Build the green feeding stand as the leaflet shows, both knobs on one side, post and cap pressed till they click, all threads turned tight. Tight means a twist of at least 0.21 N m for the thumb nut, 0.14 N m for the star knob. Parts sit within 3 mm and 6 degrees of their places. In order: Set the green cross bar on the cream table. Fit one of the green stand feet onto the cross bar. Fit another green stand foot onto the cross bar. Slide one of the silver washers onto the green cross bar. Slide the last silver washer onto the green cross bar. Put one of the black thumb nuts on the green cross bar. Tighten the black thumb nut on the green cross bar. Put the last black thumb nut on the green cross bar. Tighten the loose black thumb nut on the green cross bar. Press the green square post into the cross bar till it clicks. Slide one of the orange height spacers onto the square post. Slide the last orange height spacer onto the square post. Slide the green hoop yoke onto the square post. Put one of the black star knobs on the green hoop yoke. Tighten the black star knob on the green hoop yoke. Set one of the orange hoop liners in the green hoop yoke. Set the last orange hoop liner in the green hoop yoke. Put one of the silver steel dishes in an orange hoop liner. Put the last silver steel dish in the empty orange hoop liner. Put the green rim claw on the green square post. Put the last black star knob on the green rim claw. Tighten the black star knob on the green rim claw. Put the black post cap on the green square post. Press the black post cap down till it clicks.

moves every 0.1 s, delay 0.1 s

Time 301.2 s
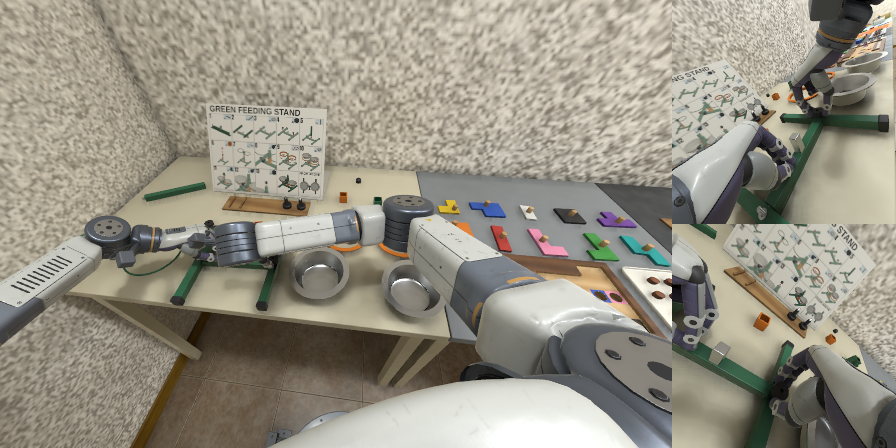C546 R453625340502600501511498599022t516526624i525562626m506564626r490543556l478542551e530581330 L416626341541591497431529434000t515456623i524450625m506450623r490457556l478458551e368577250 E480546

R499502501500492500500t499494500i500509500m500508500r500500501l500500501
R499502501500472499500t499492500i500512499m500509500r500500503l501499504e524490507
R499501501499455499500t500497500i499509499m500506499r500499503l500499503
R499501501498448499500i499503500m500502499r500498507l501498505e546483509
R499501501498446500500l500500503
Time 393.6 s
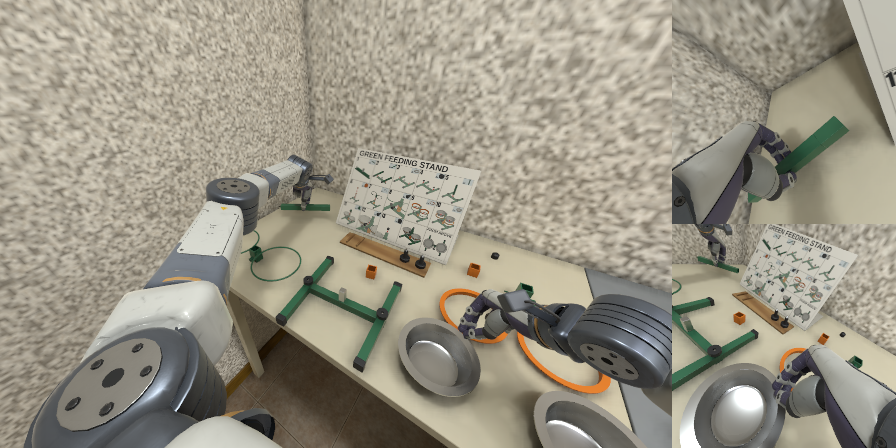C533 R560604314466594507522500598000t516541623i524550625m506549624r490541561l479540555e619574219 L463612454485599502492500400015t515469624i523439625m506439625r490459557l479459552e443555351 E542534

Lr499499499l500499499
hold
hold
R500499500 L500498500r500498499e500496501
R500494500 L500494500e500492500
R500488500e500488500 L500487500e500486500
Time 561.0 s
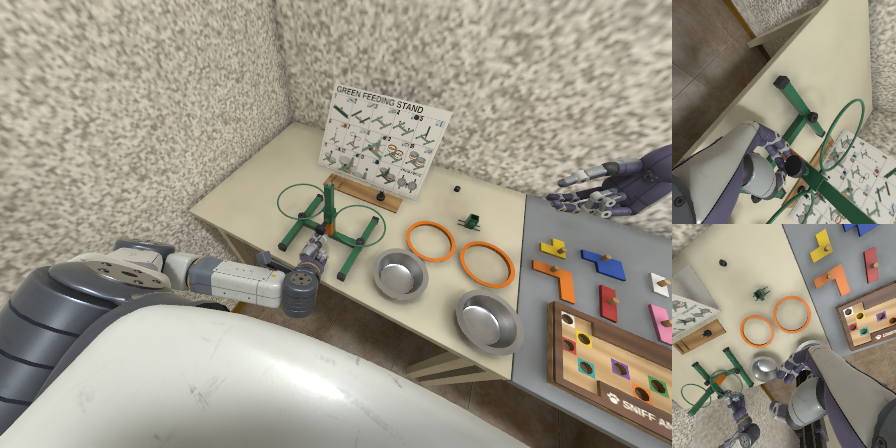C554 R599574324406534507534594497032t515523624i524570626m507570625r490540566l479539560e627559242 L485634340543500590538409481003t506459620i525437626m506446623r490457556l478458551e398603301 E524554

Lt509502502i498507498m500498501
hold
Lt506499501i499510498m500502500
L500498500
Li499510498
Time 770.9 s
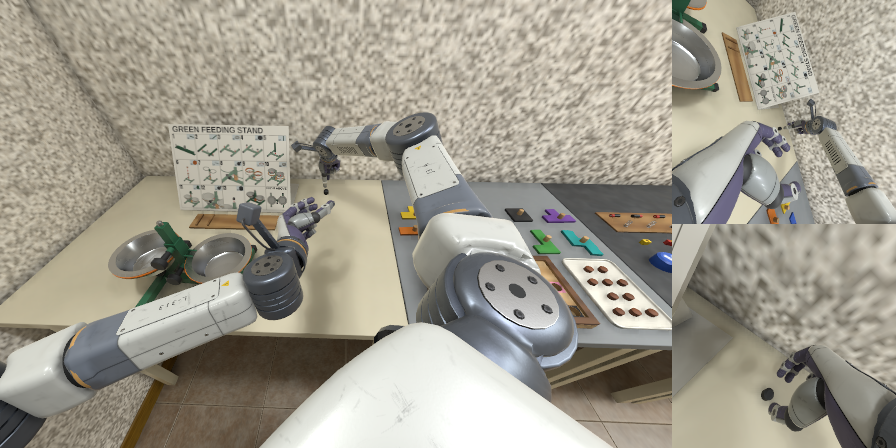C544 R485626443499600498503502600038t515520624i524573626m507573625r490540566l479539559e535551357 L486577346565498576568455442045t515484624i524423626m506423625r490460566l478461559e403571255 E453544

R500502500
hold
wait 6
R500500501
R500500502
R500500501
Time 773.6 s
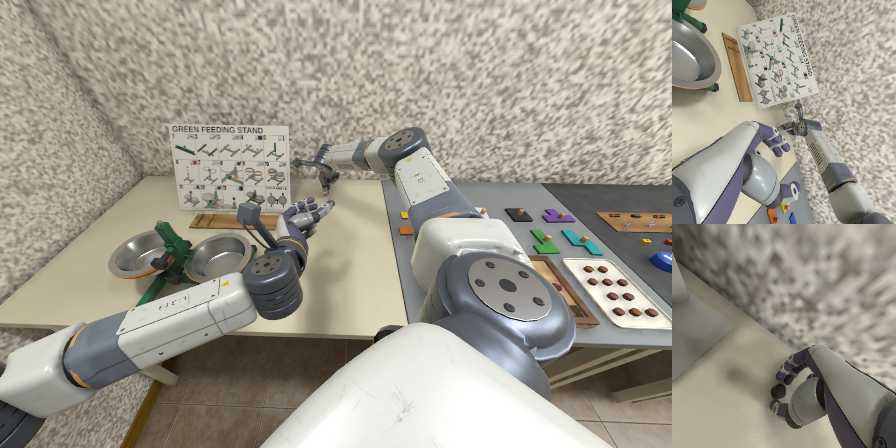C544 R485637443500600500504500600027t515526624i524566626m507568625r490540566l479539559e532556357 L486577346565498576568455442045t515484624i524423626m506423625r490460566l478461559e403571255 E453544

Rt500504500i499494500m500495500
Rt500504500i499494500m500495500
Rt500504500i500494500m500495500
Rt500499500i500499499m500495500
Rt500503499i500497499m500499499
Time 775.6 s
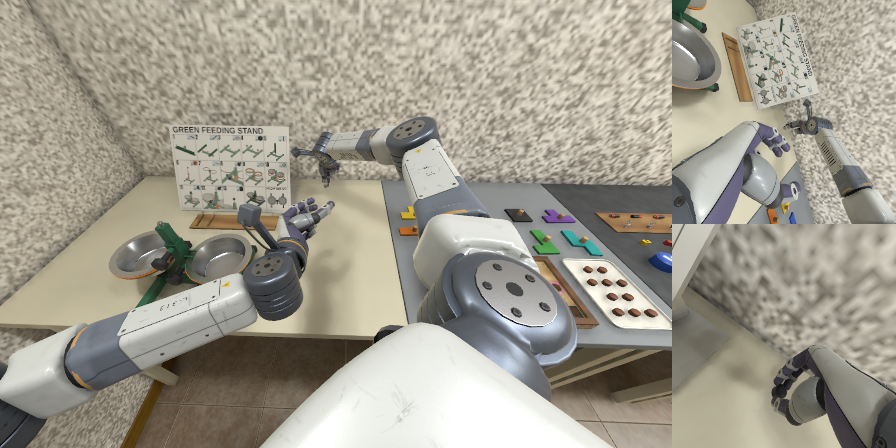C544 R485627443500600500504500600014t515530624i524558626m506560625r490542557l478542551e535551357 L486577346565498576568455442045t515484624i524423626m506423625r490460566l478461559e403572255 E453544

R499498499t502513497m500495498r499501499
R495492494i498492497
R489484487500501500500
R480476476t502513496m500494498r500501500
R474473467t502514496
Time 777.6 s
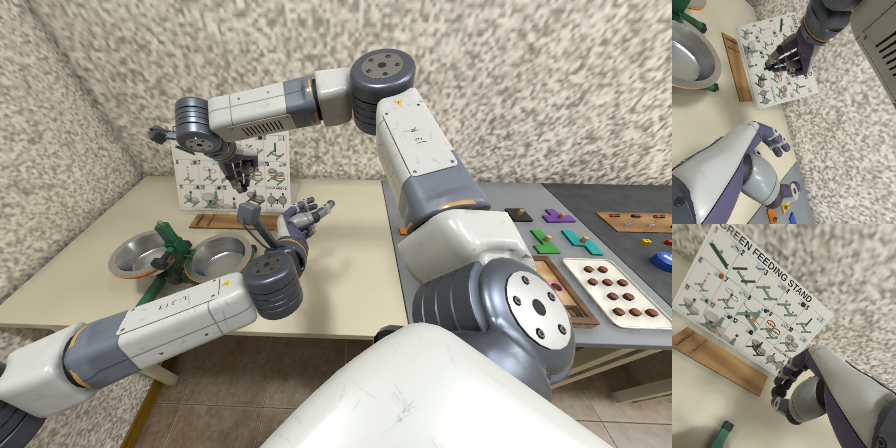C544 R428584374500600500506500600013t515531624i524558626m506560625r490543556l478542551e510524351 L486577346565498576568455442045t515484624i524423626m506423625r490460566l478461559e403571255 E453544

R466483460e466489485
R466484460e465488482
R466485459e464490480
R468487460e466494480
R470490464e468496479
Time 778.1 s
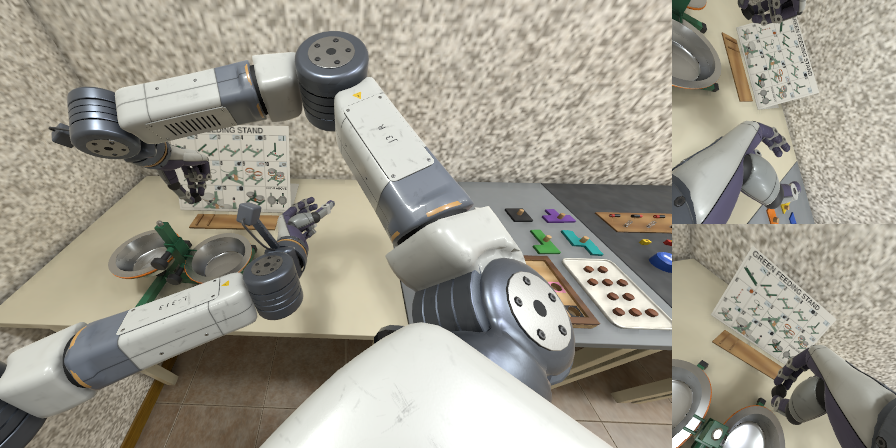C544 R410576352500600500507500600013t515531624i524558626m506560625r490543556l478542551e490519341 L486577346565498576568455442045t515484624i524423626m506423625r490460566l478461559e403571255 E453544

R474496469499501501500e472498481
R480500476
R487505484
R493507492
R497505497
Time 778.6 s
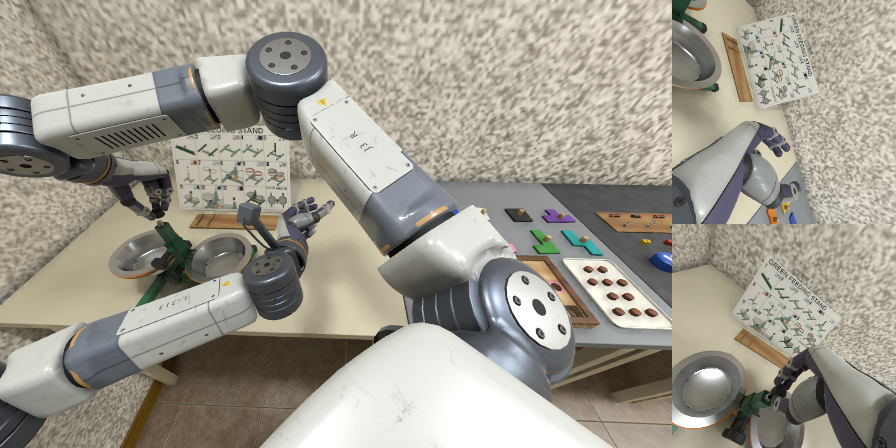C544 R400576340499600499508501600013t515531624i524558626m506560625r490543556l478542551e480519334 L486577346565498576568455442045t515484624i524423626m506423625r490460566l478461559e403571255 E453544

hold
hold
hold
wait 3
R499502498
R499505496501500499500
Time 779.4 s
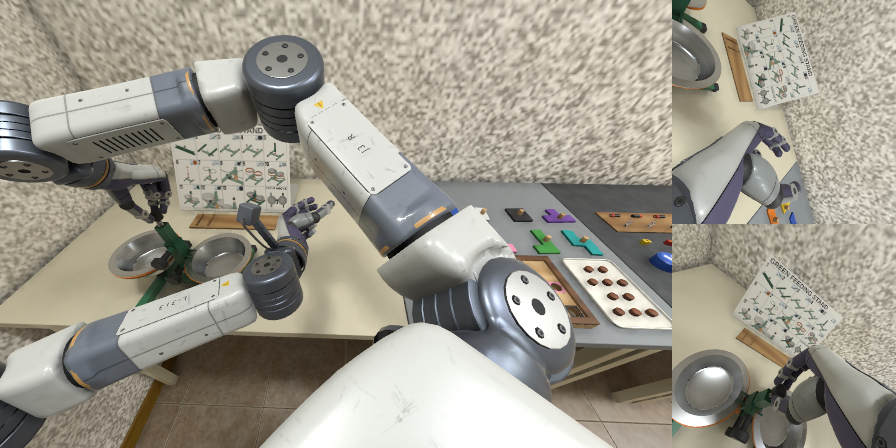C544 R400577340499600499508501600013t515531624i524558626m506560625r490543556l478542551e479520334 L486577346565498576568455442045t515484624i524423626m506423625r490460566l478461559e403571255 E453544

R500505498
R501504500
R501503501
R501503501
R501504501
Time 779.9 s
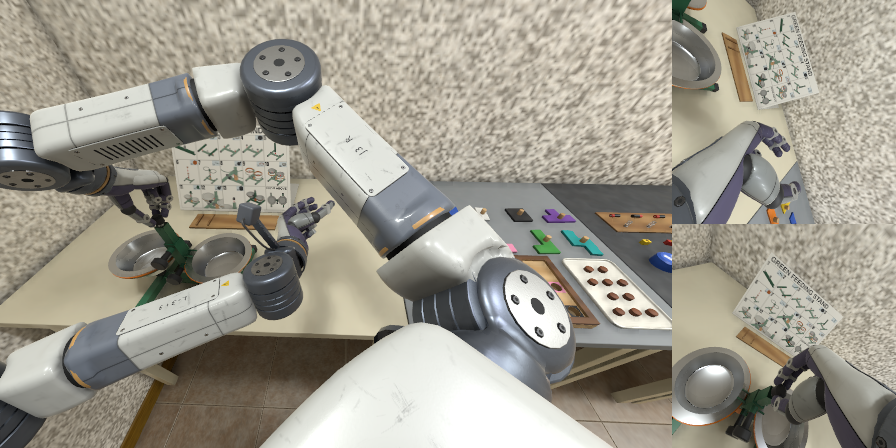C544 R400579339499600500508500600013t515530624i524558626m507560625r490543556l478542551e479521334 L486577346565498576568455442045t515484624i524423626m506423625r490460566l478461559e403571255 E453544

R500504500
R500503500
hold
hold
hold
R500501500
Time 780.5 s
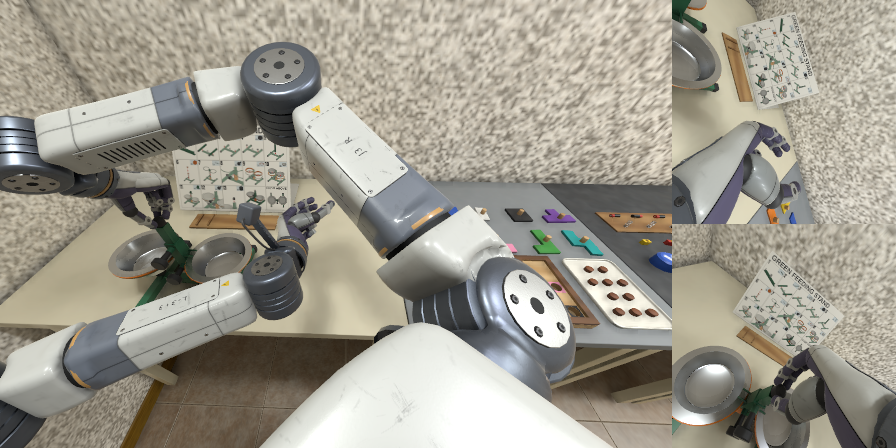C544 R400580339500600500508500600014t515530624i524558626m507560625r490543556l478542551e479521334 L486577346565498576568455442045t515484624i524423626m506423625r490460566l478461559e403571255 E453544

R500502500t501511497i499494498m500496498
R500502500t500504499i500498499m500499499
Rt500499500i500501500m500501500
Rt500497500i500503500m500503500
Rt500495500i500505500m500505500
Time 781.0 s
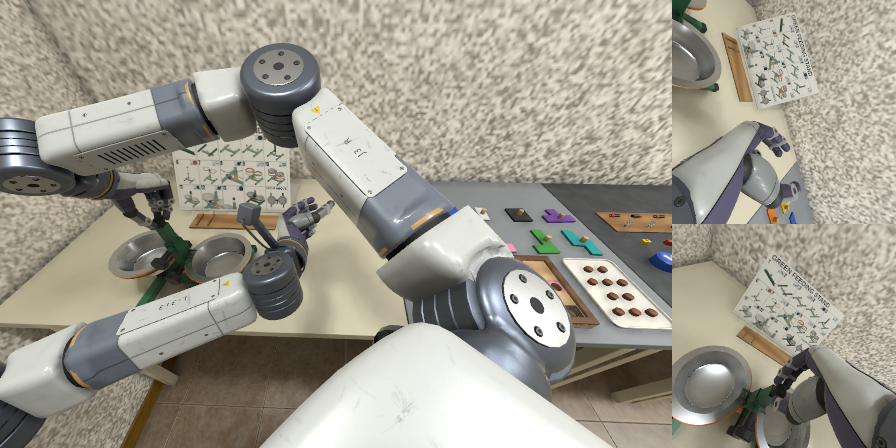C544 R400581339500600500508500600016t515529624i524559626m507561625r490543556l478542551e478522334 L486577346565498576568455441045t515484624i524423626m506423625r490460566l478461559e403571255 E453544

Rt500495500i500509500m500507501r500498503l500499504
Rt500499500i500506500m500504501r500499503l500499503
Rm500502500r500498506l501498505
R500498500t500502500r500499504l500500503
R500492500l500501503
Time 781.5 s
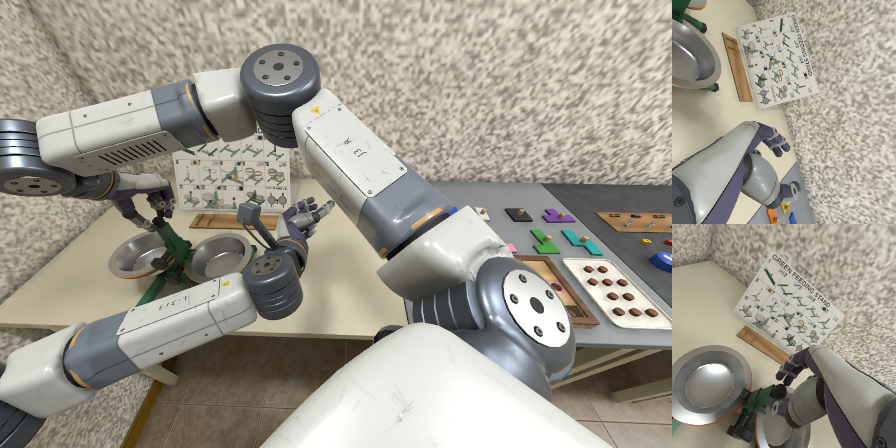C544 R400581339500600500508500600027t515526624i524567626m507567625r490541561l478540555e478522334 L486577346565498576568455442045t515484624i524423626m506423625r490460566l478461559e403571255 E453544

R500486500t500506500i500494500m500495500r500499504l501499504
R500486500
R500490500t500505500i500494500m500495500
Rt500505500i500494500m500495500
Ri500494500m500495500
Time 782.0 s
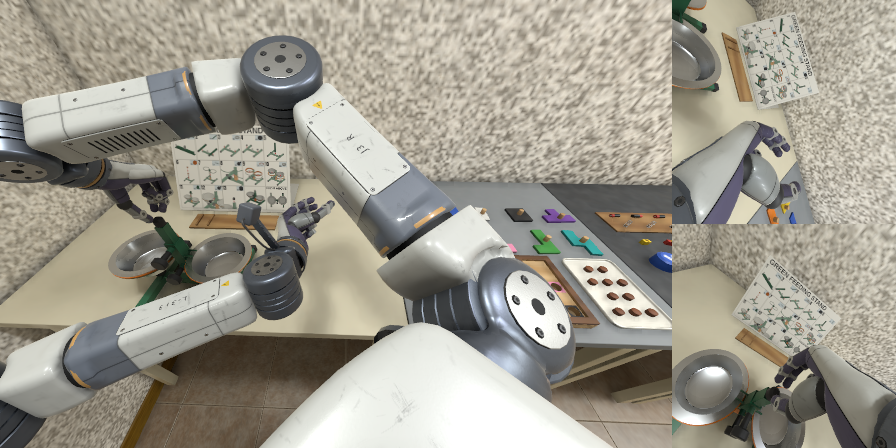C544 R400575339500600500508500600014t516532625i524561626m507562625r490540566l479539560e479519333 L486577346565498576568455441045t515484624i524423626m506423625r490460566l478461559e403571255 E453544

Rt499505500i500493500m500495500
R500500500t499505500i499493500m500495500
Rt500505500m500495500
Rt500505500m500494500
Rt500503499i500497499m500498499
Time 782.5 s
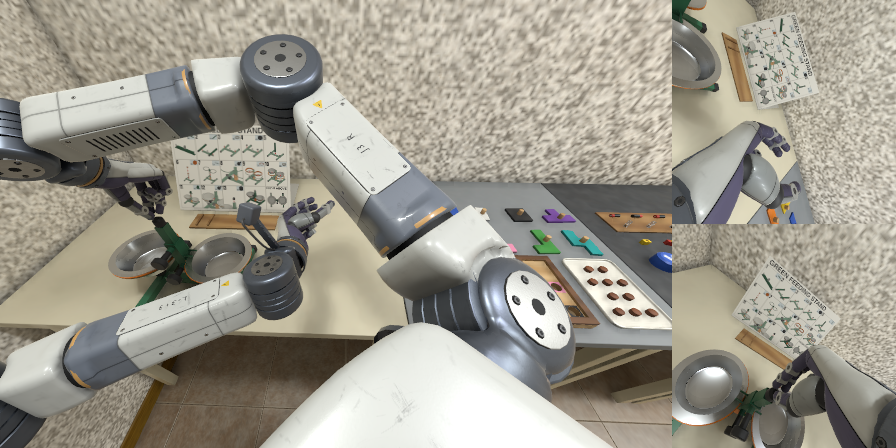C544 R400575339500600500508500600000t515539625i523551626m507553626r490540566l479539560e479519333 L486577346565498576568455442045t515484624i524423626m506423625r490460566l478461559e403571255 E453544

Rt501507497i499496498m499497498r500501499l500500499
Rt501511496i499494497m499495497r500500497l500500497
Rt501511496r500500497l501500497
Rt501503500i500498500m500499500r500500497l501501497
R500502499r500500497l501501497
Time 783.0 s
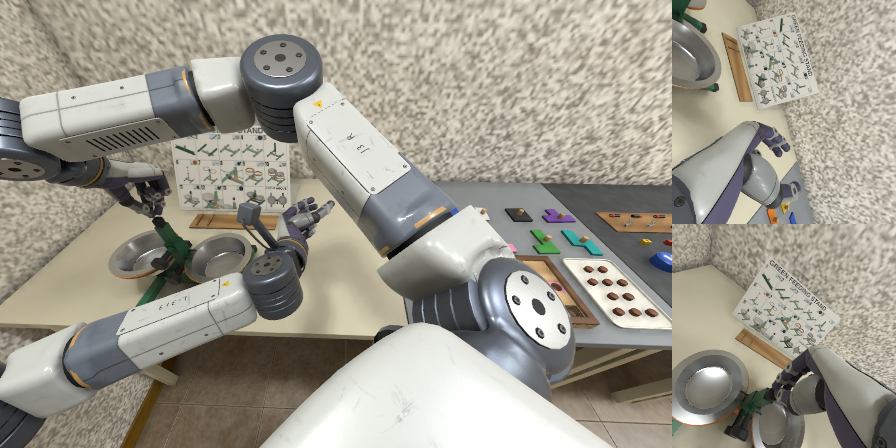C544 R400575339500600500508500600000t515543624i524550625m506551624r490540563l479539557e479519333 L486577346565498576568455442045t515484624i524423626m506423625r490460566l478461559e403571255 E453544

R500504498i499498499r500501498
R500506498t500503499l500501499
R500508499i499499499
R500508500r500500501l500500501
R500510500t502511496i499497499m500497499e498501499
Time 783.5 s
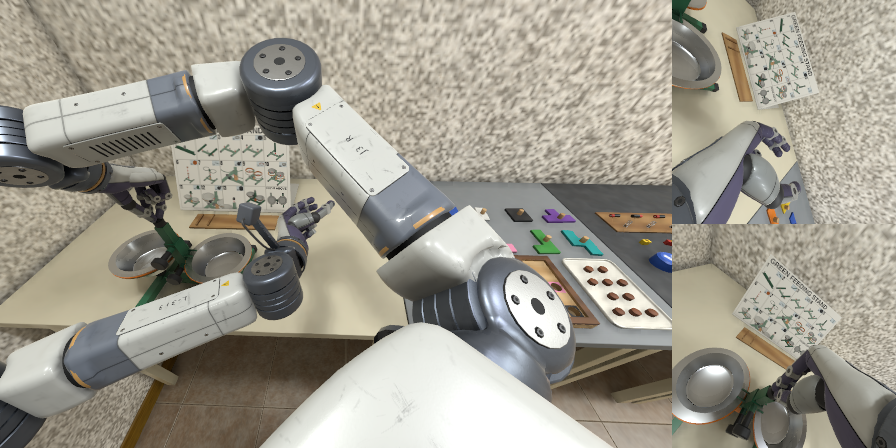C544 R400578339499600500508500600000t514540625i523548625m506550624r490541560l479541555e479521334 L486577346565498576568455441045t515484624i524423626m506423625r490460566l478461559e403571255 E453544

R500512500t504530485i497488494m499488494
R500514500t508545471i494480488m498481488r500501498l500500499
R501516500t509544469i494475485m498481487l500500498
R502518499t508541474i496476487m499484489r500500497
Rt505535479i494478489m499488492r500501498l500501498
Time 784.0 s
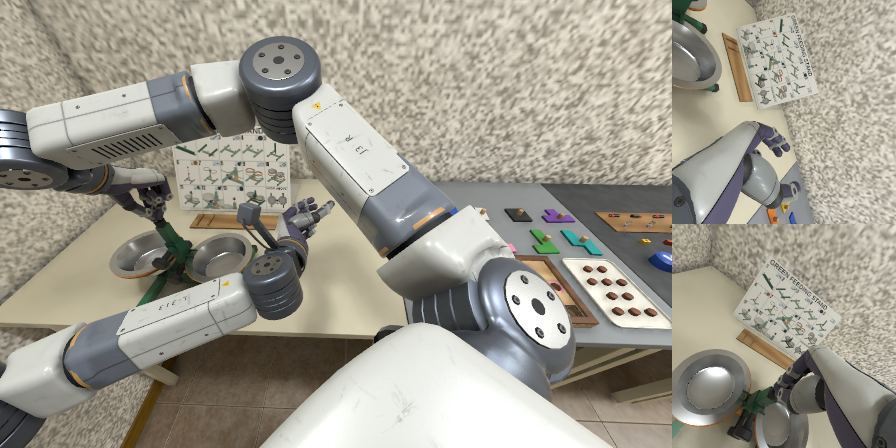C544 R399578339498600501508499600000t515545623i524550626m505545622r490541559l478540554e478520334 L486577346565498576568455441045t515484624i524423626m506423625r490460566l478461559e402572256 E453544

Rt504528484i493482491m499494496
R500517503t503522489i494485493m500496498
Rt502517492i495488494m500498499r500500501l501500501
Rt500512495i496490496m499500500
Rt499506498i496493497m499502501r500499502l501499502
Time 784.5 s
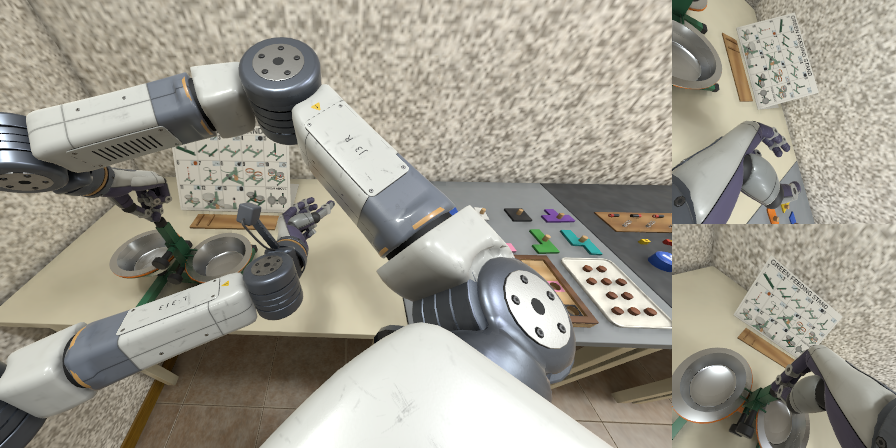C544 R399578338498600501508499600000t517547622i526548625m506545622r490542558l479541553e478520334 L486576346565498576568455441045t515484624i524423626m506423625r490460566l478461559e402572256 E453544

Rt499501500i496496498m500503502r500499502l500499502
R501513506499501498500i497495498r500499503l500499502
R502508505
R502503504
R502497504
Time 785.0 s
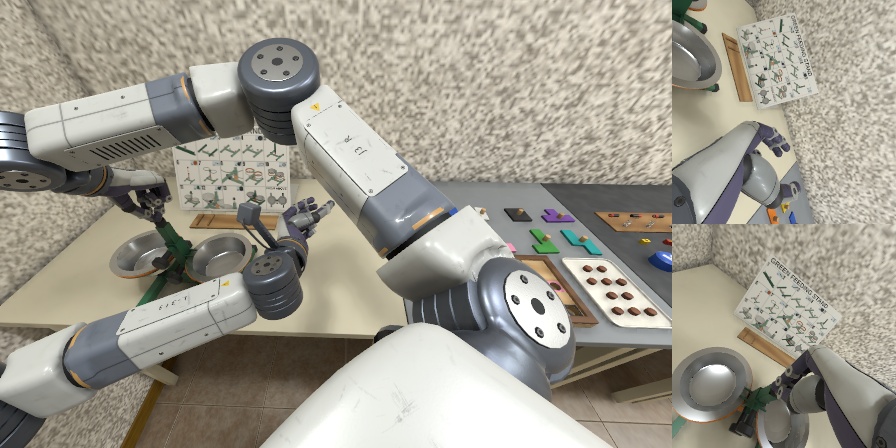C544 R400578338499600500509500600000t516545623i525549625m506546622r491541562l479540556e478520334 L486577346565498576568455441045t515484624i524423626m506423625r490460566l478461559e403571256 E453544

R502495503500500499500t500501500i498497499m500505502
Rt499492500i501507501m500513503r499500502l500500502
Rt498482501i502516502m500520504l500499503
Rt499478501i500518500m500521503r500500502
R499500500i500517500m500513501r500500502
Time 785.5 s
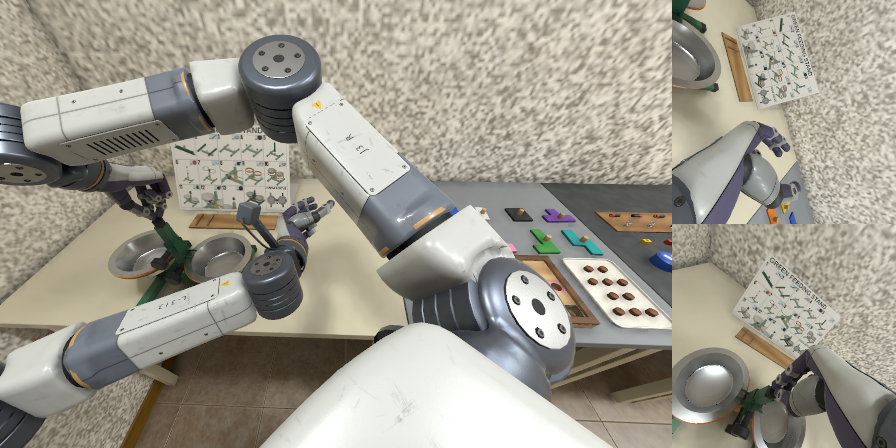C544 R400577338500600500509500600011t515534624i526558627m506561625r490541564l478539558e479519333 L486577346565498576568455441045t515484624i524423626m506423625r490460566l478461559e402571255 E453544

Rt500494500i499508499r500500502l501500501
hold
hold
R500502500i499499500m501500500
R500506501t501501501
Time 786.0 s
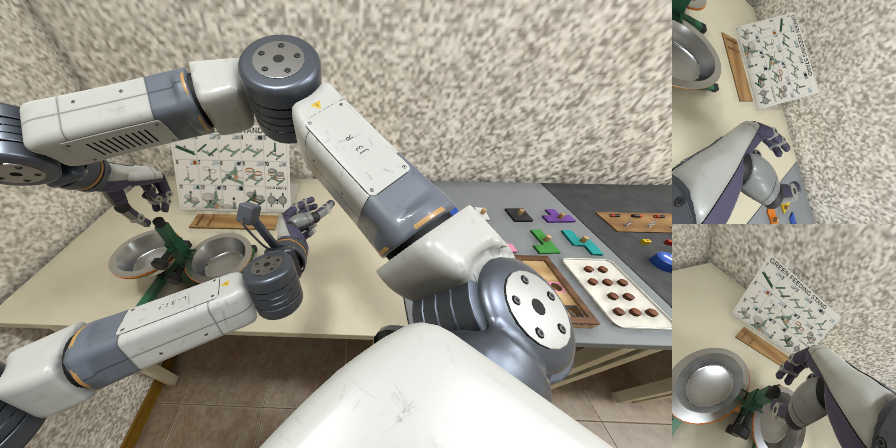C544 R400577338500600500509500600030t514524624i524569626m506569625r490541566l479539559e479520333 L486577346565498576568455441045t515484624i524423626m506423625r490460566l478461559e403571255 E453544

R500510502
R500510502i500500499
R500507502
hold
R500501500
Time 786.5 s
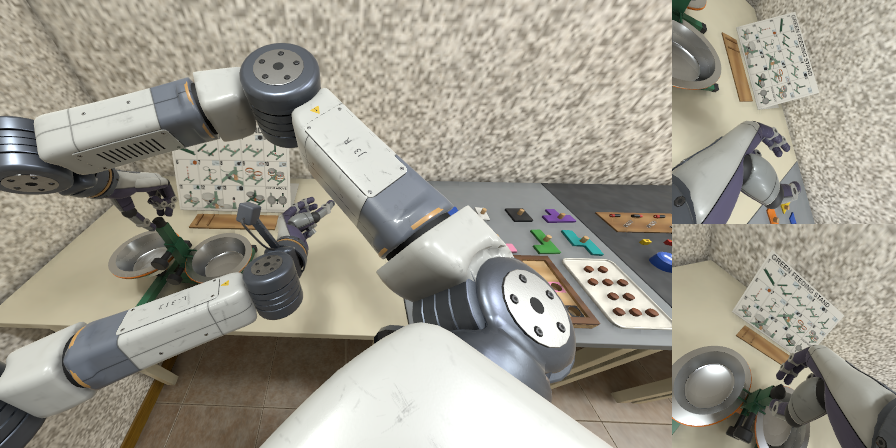C544 R400581339500600500509500600029t515525625i524569625m507569625r490541566l479539559e478522334 L486577346565498576568455442045t515484624i524423626m506423625r490460566l478461559e403571255 E453544

Rt500506500i500496501m500495500
hold
Rt500506500i500495500m500495500
Rt500500499i500493500m500495500
Ri500493500m500495500
Ri500493500m500494500
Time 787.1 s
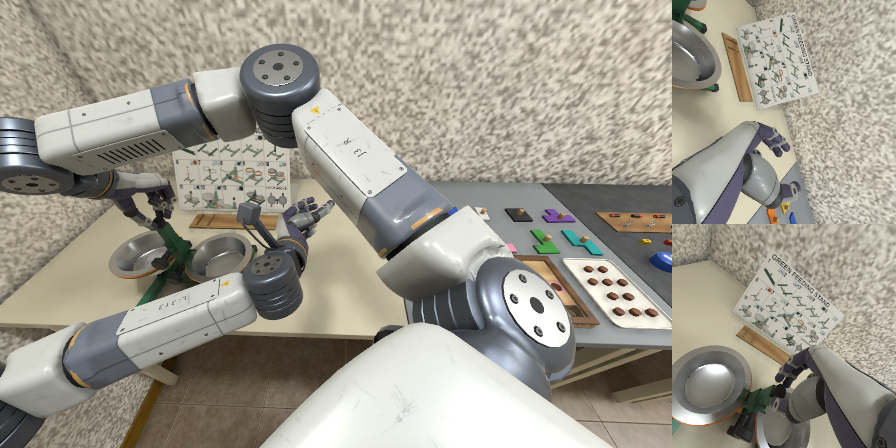C544 R400581339500600500509500600018t515528625i524561626m507562626r490541566l479539559e478522334 L486577346565498576568455441045t515484624i524423626m506423625r490460566l478461559e403571255 E453544

Ri500493499m500494500
Ri499497499m500499499
Rt500506499i499498499m500499499r500500499l500500499
Rr500500497l500500498
Rl500500497
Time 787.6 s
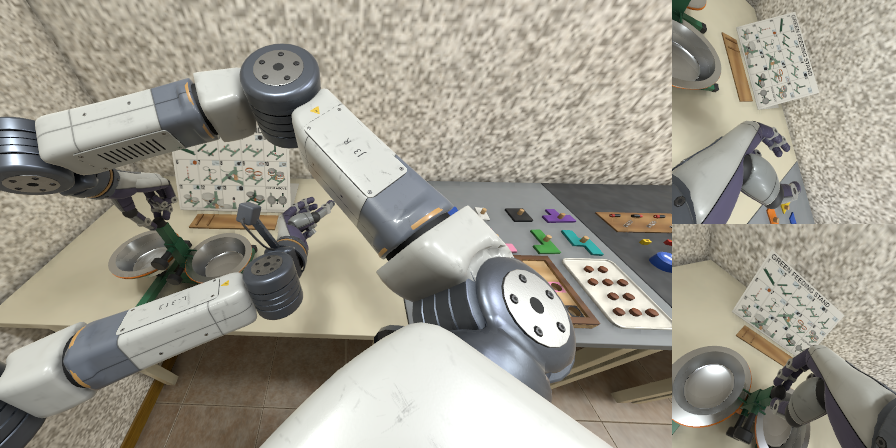C544 R400581339500600500509500600015t515528624i524557626m507559626r490541565l479539558e478522334 L486577346565498576568455442045t515484624i524423626m506423625r490460566l478461559e403571255 E453544

R501497499i499497499r500500497
R501495500l500501498
R500495500r500501498
hold
hold
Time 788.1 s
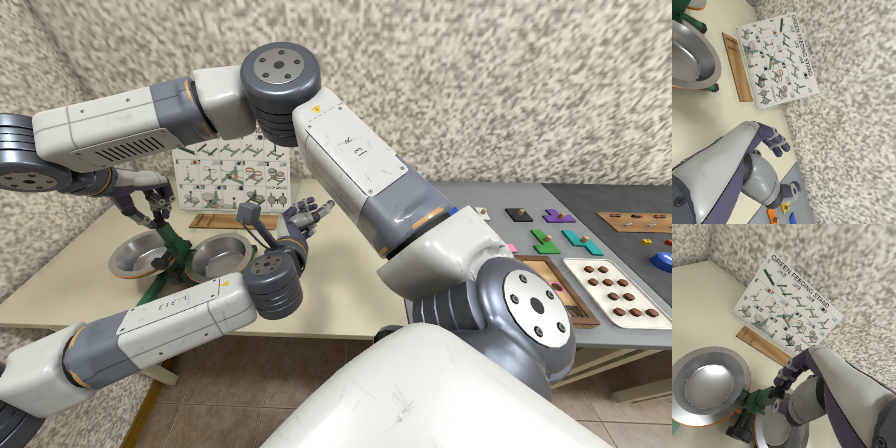C544 R400579339500600500509500600014t515529624i524557626m507559626r490541561l478540556e479521334 L486577346565498576568455442045t515484624i524423626m506423625r490460566l478461559e403571255 E453544

Ri500496499m499496498
hold
Rm500498499
Rm500499500
Ri499497499
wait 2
Rt500502500i500498500
Rt500501500i501500500m500501500
Rt500498500i500502500m500502500
Rt500495500i500504500m500505500
Rt500490500i501514499m500511500r500500501l500500501
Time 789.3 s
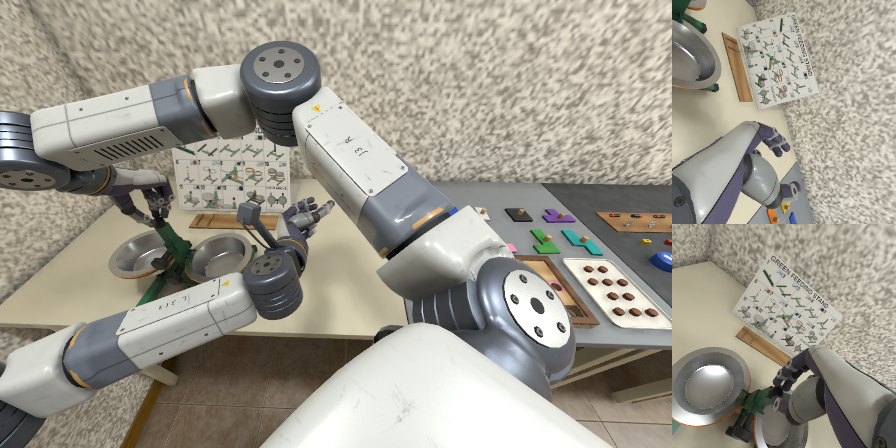C544 R400579339500600500509500600014t515529624i525558626m506558625r490541561l478540555e478521334 L486577346565498576568455442045t515484624i524423626m506423625r490460566l478461559e403571255 E453544

Rt500493500i500515499r500500502l500500502
Rt500499500i499508499
Rr500500502l500500502
R500494500i499498500r500500502
R500484500
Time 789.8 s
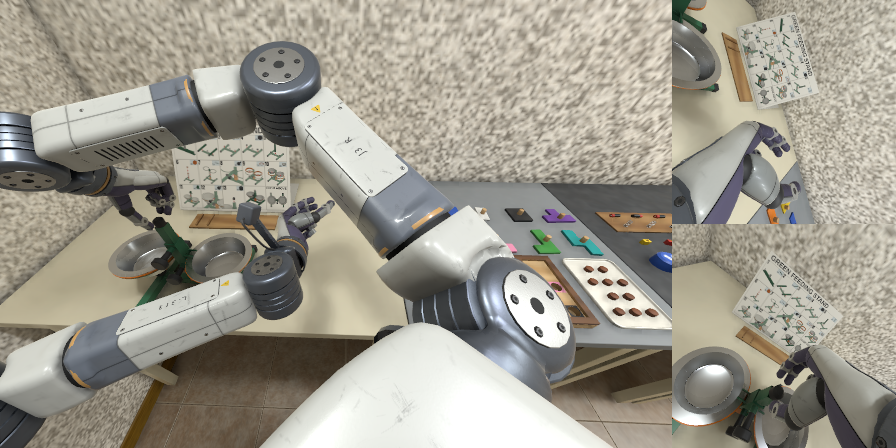C544 R400579339500600500509500600031t515524624i524570625m506569625r490541564l478540558e479521334 L486577346565498576568455442045t515484624i524423626m506423625r490460566l478461559e403571255 E453544

R500476500r500499501l501500501e502487495
R500474500r500499501e502486494
R500480500r500499501
R500491500l500499501
hold
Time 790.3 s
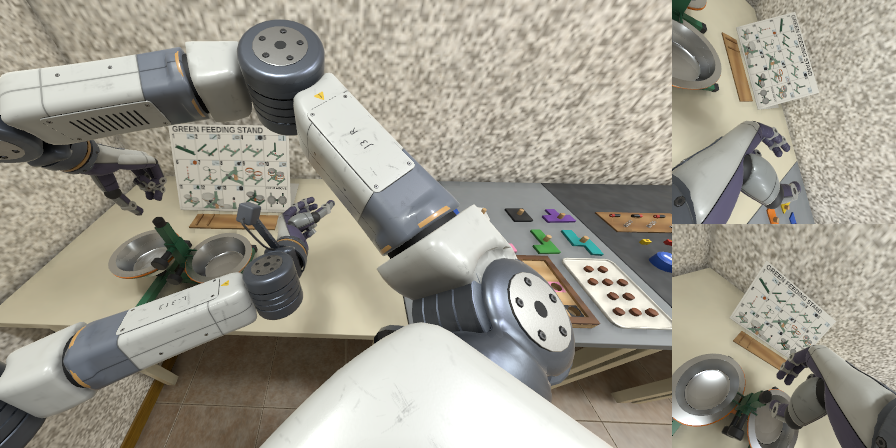C544 R400568339500600500509500600030t515524624i524569625m506569625r490540566l479540559e479516332 L486577346565498576568455441045t515484624i524423626m506423625r490460566l478461559e403571255 E453544

hold
hold
hold
hold
L498500501500499498500
L494499501499498496500
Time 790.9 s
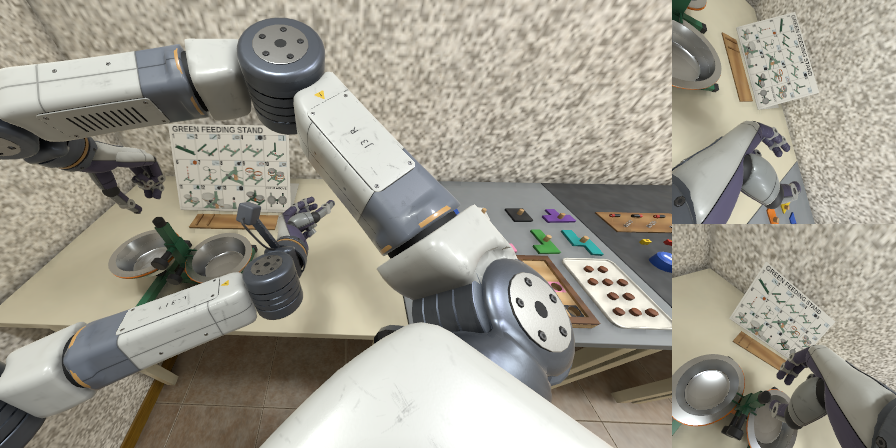C544 R400568339500600500509500600030t515524624i524569625m506569625r490540566l478539560e479516332 L486577346564497577567454442045t515484624i524423626m506423625r490460566l478461559e403572255 E453544

L490498501498497494500e496499497
L487497501497495490500e494498496
L483497501497493487500e495499496
L478497501497492485500e492501493
L474497501496491483500e491500492
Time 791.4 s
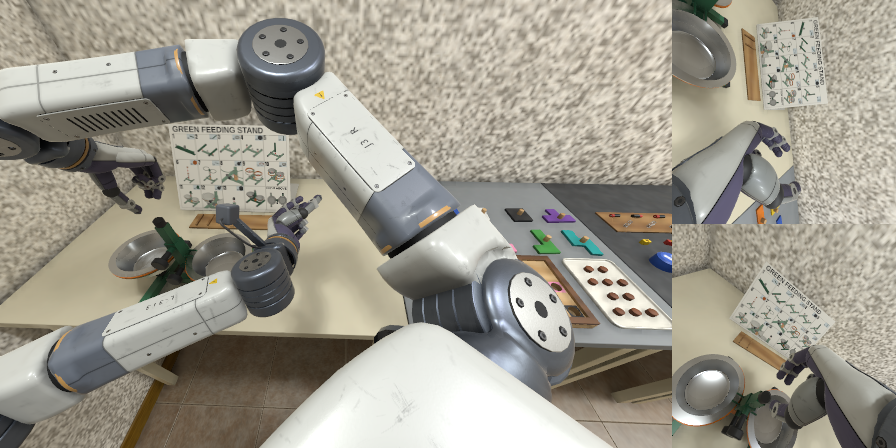C544 R400568339500600500509500600030t515524624i524569625m506569625r490540566l478539560e479516332 L477575347555489583562439451045t515484624i524423626m506423625r490460566l478461559e399572252 E453544

L471496501496489480500e490500491
L468496500496488477500e489499490
L465497498496486475500e489501489
L461497497496484473500e488503487
L458498495496483471500e487501486
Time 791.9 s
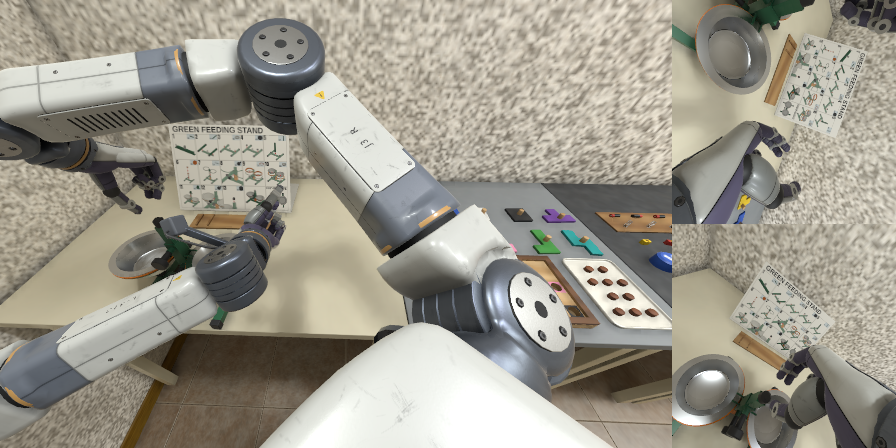C544 R400569339500600500509500600030t515524624i524569625m506569625r490540566l478539560e479516332 L458573346525478594538413470045t515484624i524423626m506423625r490460566l478461559e394572246 E453544

L457499493497482469500e486498485
L456499490498480468500e486501483
L455499487498479467500e486501482
L454501484498478465500e485500480
L454502482499476464500e485499479
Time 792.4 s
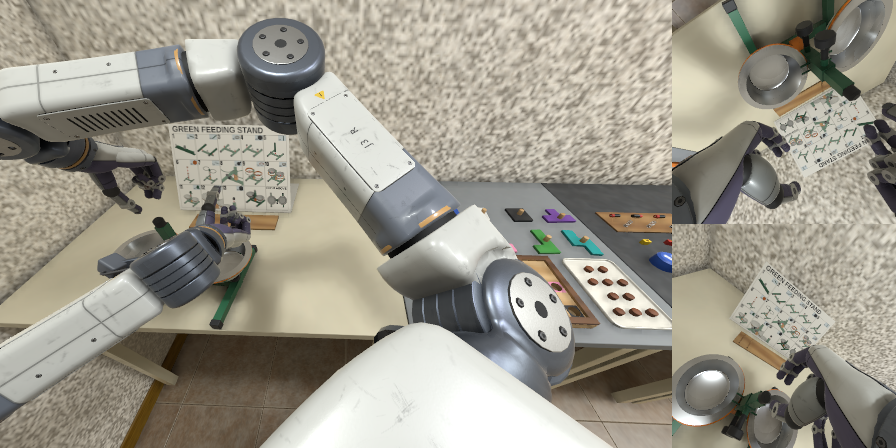C544 R400568339500600500509500600030t515524624i524569625m506569625r490540566l478539560e480516332 L431572340475483595488403479045t515484624i524423626m506423625r490460566l478461559e386572237 E453544

L456503479500475464500e486499478
L459503476501474464500e486499477
L460502473502473463500e487499476
L463502471503472463500e487499475
L467502470503472465500e489499476
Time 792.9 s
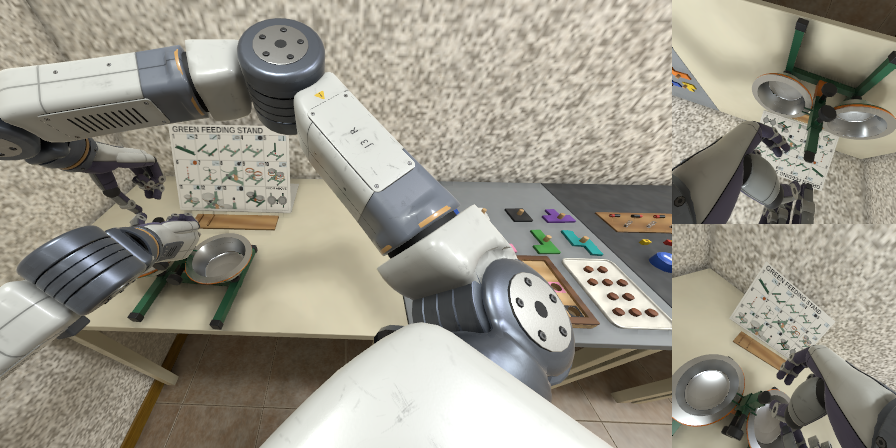C544 R400569339500600500509500600030t515524624i524569625m506569625r490540566l478539560e480516332 L407575325431516570442430458045t515484624i524423626m506423625r490460566l478461559e378572224 E453544

L470502469503471465500e489498475
L473501468504471465500e490497474
L476499468505471466500e492497475
L479498467505470468500e492497474
L483497467505470469500e493496474
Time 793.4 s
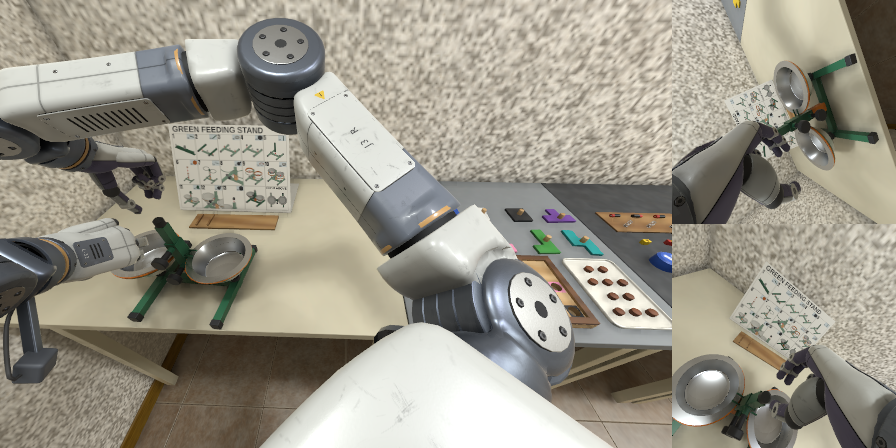C544 R400568339500600500509500600030t515524624i524569625m506569625r490540566l478539560e480516332 L392577306427560533444475421045t515484624i524423626m506423625r490460566l478461559e373570209 E453544

L486496469505471470500e494496475
L488494470505472471500e495496475
L489493471505472472500e496497475
L491493473505473474500e497496476
L493493475505474476500e498495478
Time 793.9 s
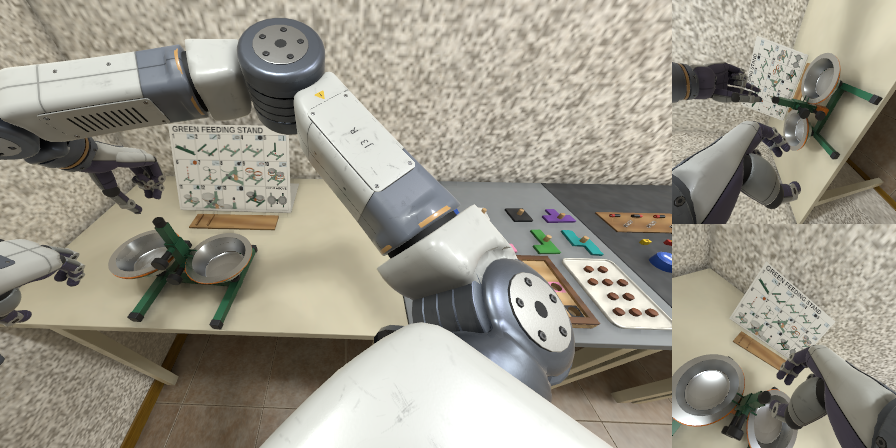C544 R400568339500600500509500600030t515524624i524569625m506569625r490540566l478539560e480516332 L387575289459591509488505401045t515484624i524423626m506423625r490460566l478461559e370568195 E453544

L495492476504475478500e498495479
L495491477504476479500e499496480
L496491479505477481500e500496481
L497491481504479482500e500496482
L497492483503481484500e500496483
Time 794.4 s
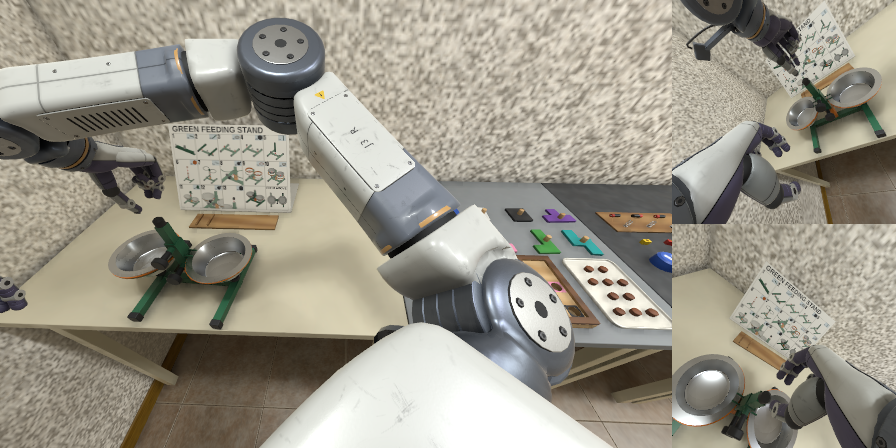C544 R400568339500600500509500600030t515524624i524569625m506569625r490540566l478539560e480516332 L386571277493600507535509407045t515484624i524423626m506423625r490460566l478461559e370566184 E453544

L497492485503482486500
L498493486503484488500
L498494488503486490500
L498494490502489491500
L499495492502491492500
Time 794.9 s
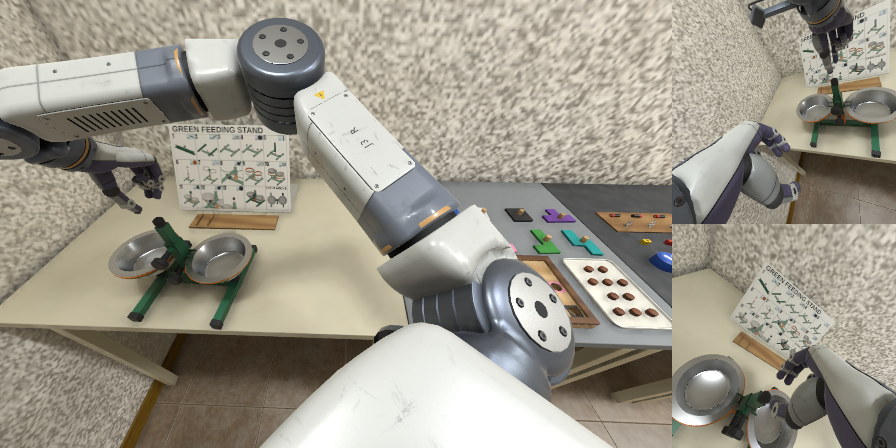C544 R400568339500600500509500600030t515524624i524569625m506569625r490540566l478539560e480516332 L386567270513598514561503421045t515484624i524423626m506423625r490460566l478461559e370565177 E453544

L499496493501492494500
L499498495501494496500e501496495
L499498497501497498500e501496496
L500499499500499499500
hold
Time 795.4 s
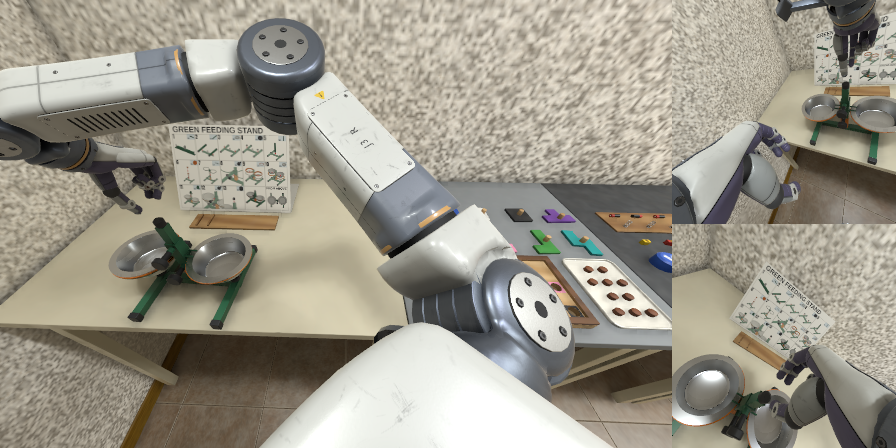C544 R400569339500600500509500600030t515524624i524569625m506569625r490540566l478539560e479516332 L385566267518597517568500427045t515484624i524423626m506423625r490460566l478461559e371564174 E453544

hold
hold
R500499500
R499498500500497498500
R496497500501494496500
R488505499501490494500
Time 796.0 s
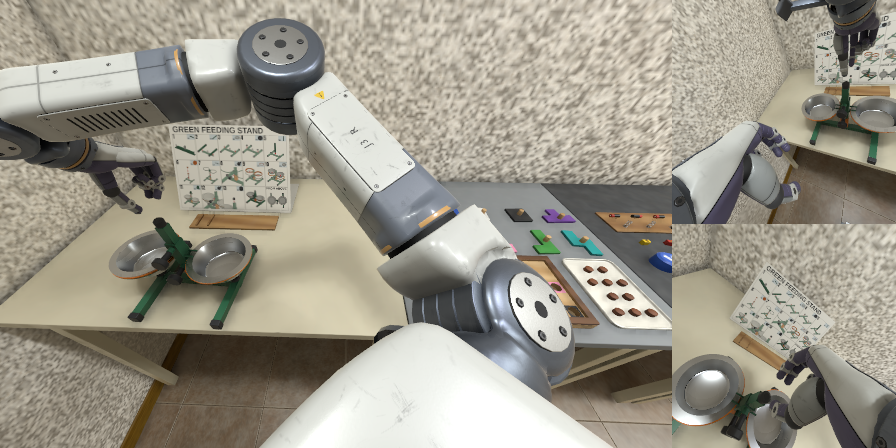C544 R400568339502600500506500600030t515524624i524569625m506569625r490540566l478539560e479516331 L385566267518597517568500427045t515484624i524423626m506423625r490460566l478461559e371564174 E453544

R481515498501487492500
R477526499501487492500
R475533499502488493500
R476539499502488493500
R477541499501488493500
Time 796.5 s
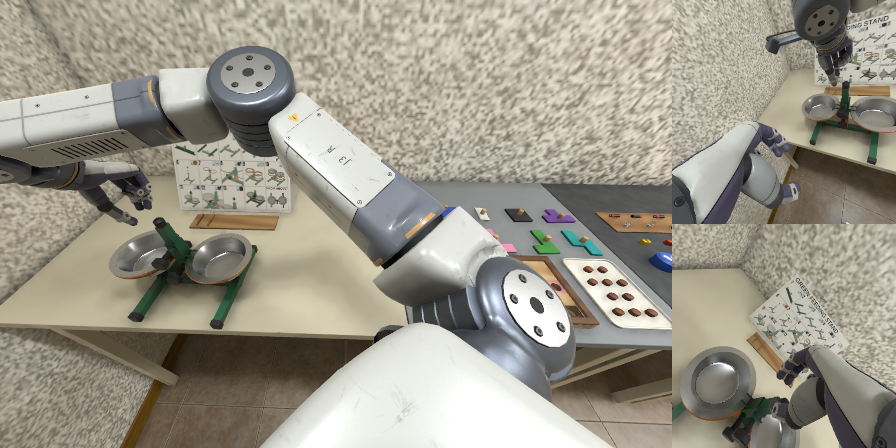C544 R390580339516599504483498599030t515524624i524569625m506569625r490540566l478539560e467526325 L385566267518597517568500427045t515484624i524423626m506423625r490460566l478461559e371564174 E453544

R480542499501488493500e480537490
R483540499502488494500e487542495
R490532499501490495500e492534498
R496523500501493496500e495524499
R499512500501496498500e500513501
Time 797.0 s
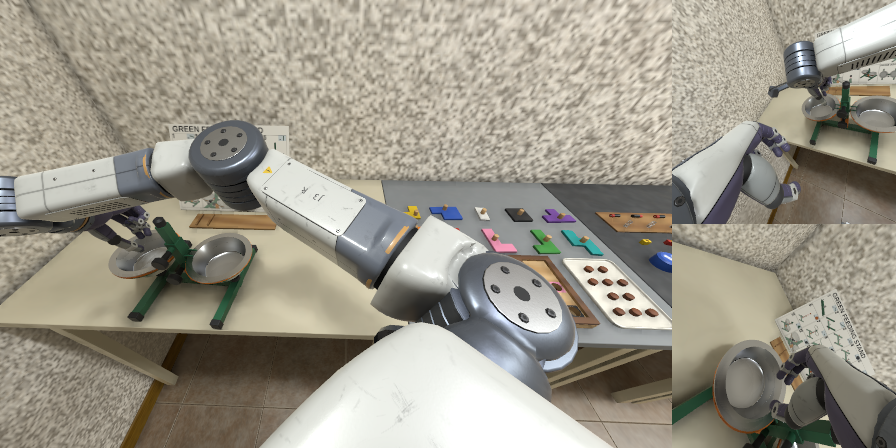C544 R381600338527596510463500593030t515524624i524569625m506569625r490540566l478539560e460544321 L385566267518597517568500427045t515484624i524423626m506423625r490460566l478461559e371564174 E453544

hold
hold
hold
hold
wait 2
R500504499
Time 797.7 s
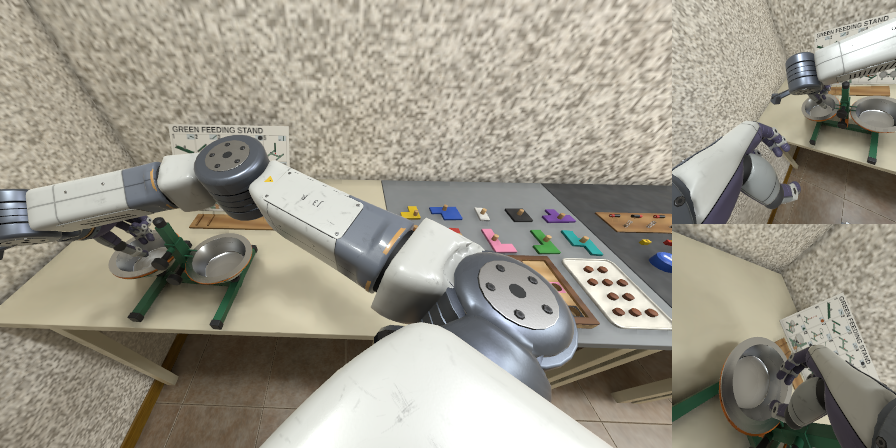C544 R381602339527596512461500592030t515524624i524569625m506569625r490540566l478539560e460545322 L385566267518597517568500427045t515484624i524423626m506423625r490460566l478461559e371564174 E453544

R500509499e501510501
R500514499e500514501
R501516500e501517503
R502511499e502515502
R504505497e503509504
